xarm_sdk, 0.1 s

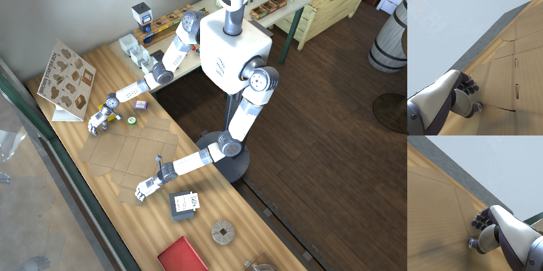R 668 -378 820, 21 -1 -98, 98 -2 21, 31, tips 12 24 124, 21 70 125, 4 70 125, -12 71 122, -27 72 109. L 664 99 819, 20 -6 -98, -94 28 -21, 29, tips 14 -26 124, 21 -70 126, 4 -70 125, -12 -71 122, -27 -72 109. Base. Camera 759 662 2244, -33 -39 -86, -78 63 2
right.set_servo_cartesian([667.8, -378.4, 819.6, 168.0, 0.2, 89.0])
right.set_gripper_position(270)
right.move_thumb(12.5, 24.4, 124.1)
right.move_index(20.9, 70.0, 125.4)
right.move_middle(4.1, 69.8, 125.4)
right.move_ring(-12.4, 70.8, 121.8)
right.move_little(-27.4, 72.4, 108.8)
left.set_servo_cartesian([664.1, 99.0, 819.4, -167.7, 0.1, -106.3])
left.set_gripper_position(256)
left.move_thumb(13.7, -25.8, 124.1)
left.move_index(20.9, -69.8, 125.6)
left.move_middle(4.2, -69.8, 125.4)
left.move_ring(-12.4, -70.8, 121.7)
left.move_little(-27.4, -72.3, 108.8)
base.move(0.0, 0.0, 0.0)

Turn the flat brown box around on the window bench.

right.set_servo_cartesian([664.1, -365.8, 816.6, 168.1, 0.0, 89.0])
right.set_gripper_position(283)
right.move_thumb(16.1, 22.5, 125.0)
right.move_index(20.9, 70.4, 125.5)
right.move_middle(4.1, 69.2, 124.9)
right.move_ring(-12.5, 70.7, 121.8)
right.move_little(-27.4, 72.2, 108.8)
left.set_servo_cartesian([632.0, 108.6, 817.4, -167.7, 0.1, -105.8])
left.set_gripper_position(287)
left.move_thumb(16.3, -21.9, 124.9)
left.move_index(20.9, -69.9, 125.6)
left.move_middle(4.1, -70.3, 125.4)
left.move_little(-27.4, -72.2, 108.8)
base.move(0.1, 0.2, 0.0)
